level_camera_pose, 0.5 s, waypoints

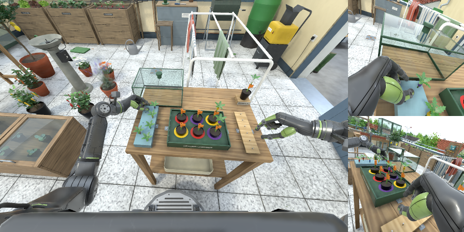R 345 428 257, -57 82 2, -53 -39 75, 10, tips 15 29 124, 15 65 125, 6 43 74, -10 40 66, -21 39 59. L -147 501 465, 82 57 6, 7 0 -100, 10, tips 15 -29 125, 15 -65 126, 6 -43 74, -10 -40 66, -21 -39 60. Base. Head 0 52. Camera 549, 0 78 62, 100 0 0
R586607314443582502447461575010t500500500i500500500m500500500r500500500l500500500 L463625366582557506507500400010t500500500i500500500m500500500r500500500l500500500 B500500500 E500500

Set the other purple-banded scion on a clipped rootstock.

R586607314443582502447461575009t500499500 L472625367582557507508500400010i500501499
